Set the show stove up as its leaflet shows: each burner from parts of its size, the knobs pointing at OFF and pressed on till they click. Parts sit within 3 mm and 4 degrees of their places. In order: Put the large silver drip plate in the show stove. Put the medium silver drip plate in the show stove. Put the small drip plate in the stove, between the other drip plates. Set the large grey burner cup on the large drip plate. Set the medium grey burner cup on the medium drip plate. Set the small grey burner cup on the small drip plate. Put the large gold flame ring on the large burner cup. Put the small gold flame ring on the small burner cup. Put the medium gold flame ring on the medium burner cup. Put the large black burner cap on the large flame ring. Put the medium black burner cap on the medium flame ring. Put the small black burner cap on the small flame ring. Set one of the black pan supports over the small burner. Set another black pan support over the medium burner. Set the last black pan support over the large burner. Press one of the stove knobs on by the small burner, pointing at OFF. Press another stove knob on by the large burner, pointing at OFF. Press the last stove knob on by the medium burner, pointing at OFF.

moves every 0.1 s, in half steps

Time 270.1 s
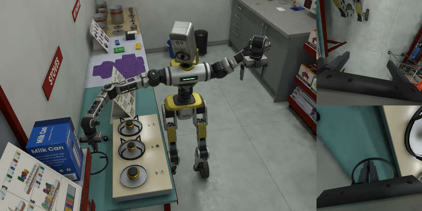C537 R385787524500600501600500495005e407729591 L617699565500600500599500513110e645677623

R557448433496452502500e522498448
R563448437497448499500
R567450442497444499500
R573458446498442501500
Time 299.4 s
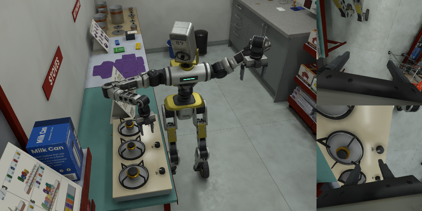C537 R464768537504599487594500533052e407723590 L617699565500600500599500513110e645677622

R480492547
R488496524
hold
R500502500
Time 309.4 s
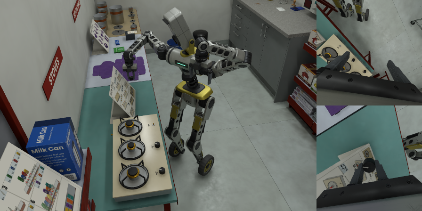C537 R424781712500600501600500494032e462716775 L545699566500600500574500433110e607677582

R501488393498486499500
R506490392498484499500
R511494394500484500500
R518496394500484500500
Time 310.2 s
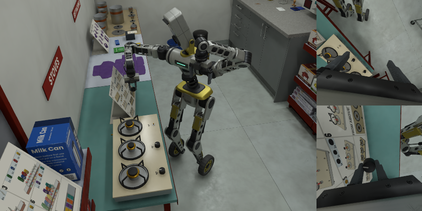C537 R433778666499600500598500518032e426725740 L545699566500600500574500433110e607677582

R544494403500484500500
R548496404498484499500
R550494405498484499500
R549492407498486499500
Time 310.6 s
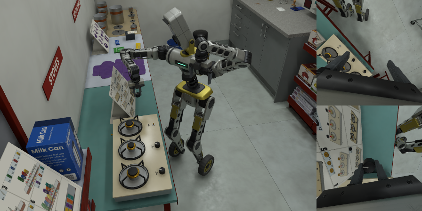C537 R442777647500600500596500529032e419726715 L545699566500600500574500433110e607677582

R549492407498486499500
R550492405500486500500e507494389
R548490404500488500500
R546490404498490499500
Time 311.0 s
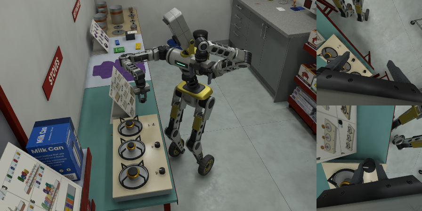C537 R453775626500600501592500538032e421726690 L545699566500600500574500433110e607678582

R546494404498490499500
R546502404498490499500
R544512405498490499500
R541524406499492502500
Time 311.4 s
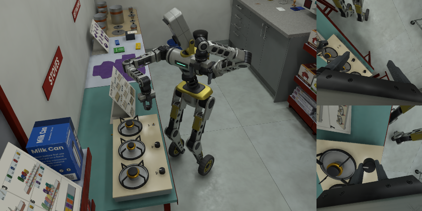C537 R464776602500600501589499546032e430726669 L545699566500600500574500433110e607677582

R539536412
R536546421498498499500e554514438
R525544443
R513536466
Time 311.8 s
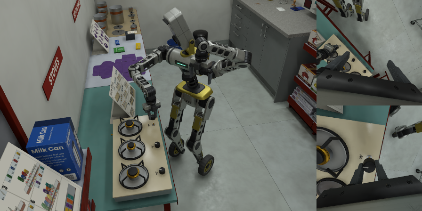C537 R471785588500600501588500547032e442729654 L545699566500600500574500433110e607677582

R505524485
R502510492
hold
hold
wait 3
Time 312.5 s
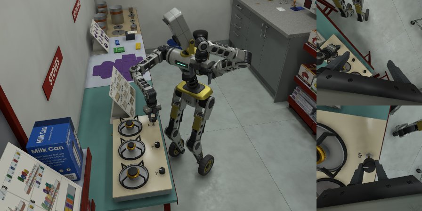C537 R472787586500600500588500547032e444731652 L545699566500600500574500433110e607677582

hold
hold
R497512503
R496524507
R497530510
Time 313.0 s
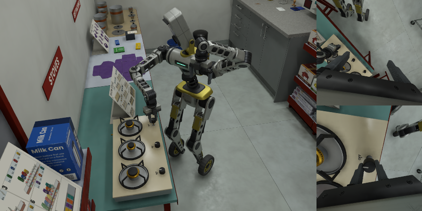C537 R471790587500600500588500547032e443732653 L545699566500600500574500433110e607677582

R498528508
R499524504
R499522502
R500516500
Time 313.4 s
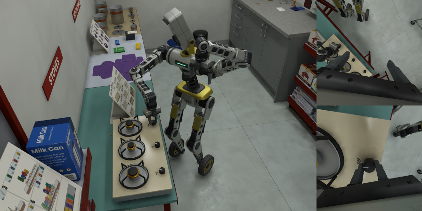C537 R471795588500600500588500547032e443735654 L545699566500600500574500433110e607677582

R500514500
R500508500
hold
hold
R500508500
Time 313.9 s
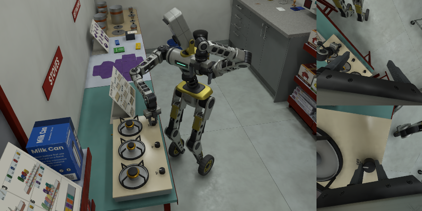C537 R471797588500600500588500547032e443736654 L545699566500600500574500433110e607677582

R500514500
R499520502
R499524502
R499524502
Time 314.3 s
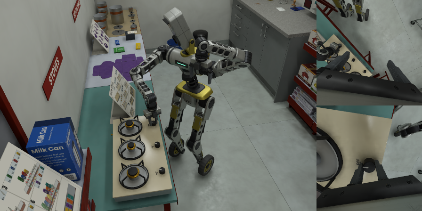C537 R471797588500600499588500547033e443736654 L546699567500600500574500433110e607677582

hold
R499518502
R499512502
R499506502
R499504502
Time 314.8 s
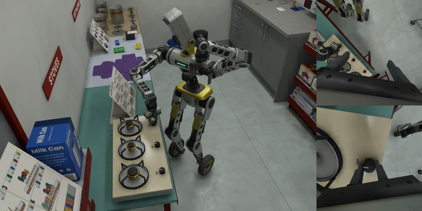C537 R471797588500600500588500547032e443736654 L546699566500600500574500433110e607678582

R499502502
hold
hold
R499502502502500501520
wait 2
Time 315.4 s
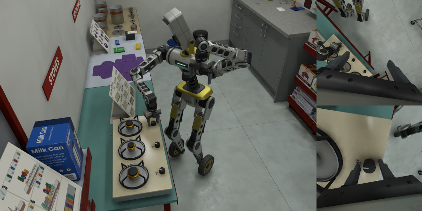C537 R471797588500600500588500547052e443737654 L545699566500600500574500433110e607677582

hold
hold
hold
R498480499
R497456501
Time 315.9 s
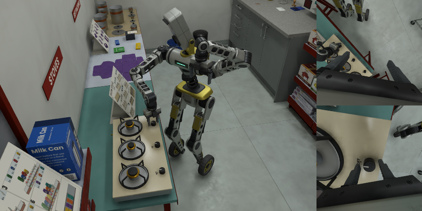C537 R471796588500600500588500547052e443736654 L545699566500600500574500433110e607677582

R494434511e482460511
R488424523
R479422537500500500500
R473424550
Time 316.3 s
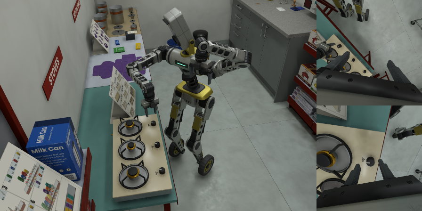C537 R468778594500600500588500547052e438727658 L545699566500600500574500433110e607677582

R468430559
R467436563
R466442565
R467448563
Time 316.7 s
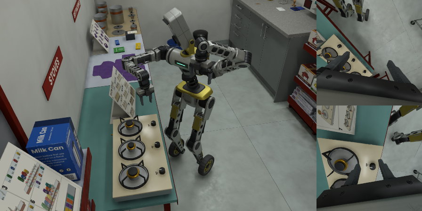C537 R460764608500600499588500547052e429722670 L545699566500600500574500433110e607677582

R473460550
R482472536
R490486518
hold
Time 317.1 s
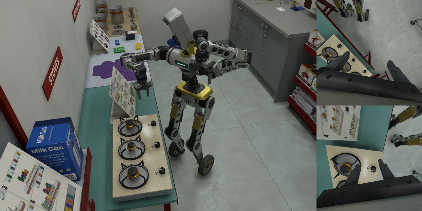C537 R457759614500600500588500547052e425719677 L545699566500600500574500433110e607677582

hold
R500500500
hold
hold
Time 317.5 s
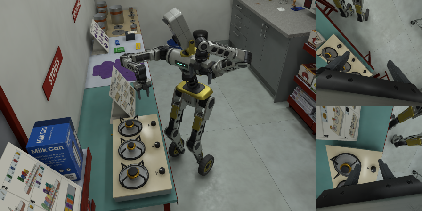C537 R457759614500600500588500547052e425719677 L545699566500600500574500433110e607677582

hold
hold
hold
hold
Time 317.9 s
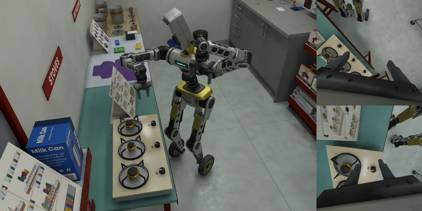C537 R457759614500600500588500547052e425719677 L545699566500600500574500433110e607677582

done
